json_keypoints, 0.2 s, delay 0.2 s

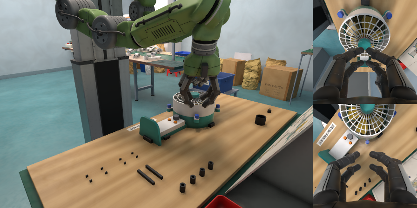R 524 -23 147, -18 18 -97, 70 71 0, 22, tips 18 -19 147, 18 19 146, -18 19 146, -18 -19 146. L 429 88 163, 0 -42 -91, 100 1 0, 4, tips 18 10 146, 18 -10 147, -18 -10 146, -18 10 147. Base. Camera 853 -475 351, -70 61 -37, 67 75 -2
{"right": {"points": [546.0, -44.7, 262.7, 509.3, -37.8, 146.8, 538.6, -8.3, 146.7], "thumb": [18.4, -18.8, 146.7], "index": [18.4, 18.7, 146.3], "middle": [-18.4, 19.2, 146.5], "ring": [-18.4, -19.1, 146.5]}, "left": {"points": [428.8, 138.8, 271.8, 441.1, 88.4, 162.9, 417.2, 88.3, 162.9], "thumb": [18.4, 9.9, 146.5], "index": [18.4, -10.0, 146.7], "middle": [-18.4, -9.7, 146.5], "ring": [-18.4, 10.0, 146.7]}, "base": [0.0, 0.0, 0.000]}

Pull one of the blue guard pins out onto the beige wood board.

{"right": {"points": [542.0, -37.5, 252.0, 505.0, -30.8, 136.1, 534.7, -0.8, 136.1], "thumb": [18.4, -19.2, 146.1], "index": [18.4, 19.0, 146.4], "middle": [-18.4, 19.5, 146.6], "ring": [-18.4, -19.5, 146.6]}, "left": {"points": [427.8, 135.0, 267.3, 439.8, 84.6, 158.4, 416.4, 84.5, 158.4], "thumb": [18.4, 10.0, 146.7], "index": [18.4, -9.6, 146.9], "middle": [-18.4, -9.7, 146.9], "ring": [-18.4, 9.6, 146.9]}, "base": [0.1, 0.2, 0.000]}
